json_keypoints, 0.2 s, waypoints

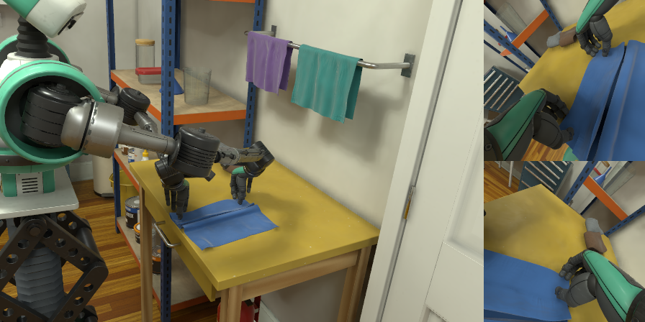R 571 5 876, 0 2 -100, 13 99 2, 19, tips 15 30 125, 21 64 125, 4 64 125, -13 65 122, -28 67 109. L 368 -13 876, 2 1 -100, -50 -87 -2, 27, tips 15 -26 124, 21 -69 125, 4 -69 125, -12 -69 122, -28 -71 109. Base. Camera -59 -1067 1515, 47 80 -38, 87 -48 7
{"right": {"points": [570.9, 2.5, 996.2, 568.5, -14.6, 875.8, 573.7, 24.5, 876.6], "thumb": [15.3, 29.7, 124.6], "index": [21.2, 63.7, 125.0], "middle": [4.4, 64.5, 125.1], "ring": [-12.9, 65.1, 121.9], "little": [-27.9, 66.7, 109.5]}, "left": {"points": [365.5, -14.3, 995.7, 356.0, -33.4, 875.3, 379.6, 7.5, 876.2], "thumb": [14.9, -26.4, 123.9], "index": [21.2, -68.7, 125.3], "middle": [4.0, -68.5, 125.0], "ring": [-12.4, -69.1, 121.7], "little": [-27.9, -71.1, 109.2]}, "base": [0.0, 0.0, 0.000]}

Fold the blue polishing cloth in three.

{"right": {"points": [570.7, 1.7, 994.9, 568.0, -15.8, 874.5, 573.3, 24.1, 875.3], "thumb": [14.3, 28.7, 123.6], "index": [21.2, 63.9, 125.0], "middle": [4.4, 64.7, 125.2], "ring": [-12.9, 65.1, 122.0]}, "left": {"points": [366.3, -13.5, 992.4, 355.5, -32.7, 872.0, 379.8, 9.7, 872.9], "thumb": [15.0, -24.4, 125.0], "index": [21.2, -68.9, 125.0], "middle": [4.0, -68.7, 125.1], "ring": [-12.4, -69.8, 121.8], "little": [-27.8, -71.0, 109.2]}, "base": [0.0, 0.2, 0.000]}
